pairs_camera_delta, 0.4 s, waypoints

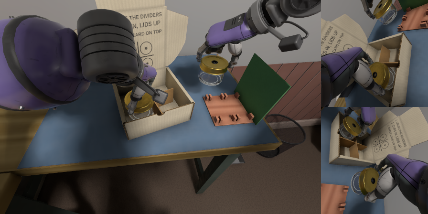R 160 -135 427, 14 34 93, -94 -26 23, 51, tips 16 1 124, 15 91 125, 6 45 63, -11 43 56. L -57 -26 401, -24 56 79, -39 69 -61, 53, tips 15 1 125, 15 -89 126, 6 -45 63, -10 -43 55. Base. Camera 395, 0 -67 -75

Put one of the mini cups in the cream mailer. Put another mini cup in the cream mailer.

R: position x=+0 y=+0 z=+0 grip=-15 thumb thumb_x=+1 thumb_y=+16 thumb_z=+0 index index_x=+1 index_y=-15 index_z=+0 middle middle_x=+0 middle_y=+0 middle_z=+0 ring ring_x=+0 ring_y=+0 ring_z=+0 | L: position x=-1 y=+14 z=+21 grip=-15 thumb thumb_x=+0 thumb_y=-12 thumb_z=+1 index index_x=+0 index_y=+13 index_z=+0 middle middle_x=+0 middle_y=+0 middle_z=+0 ring ring_x=+0 ring_y=+1 ring_z=+1
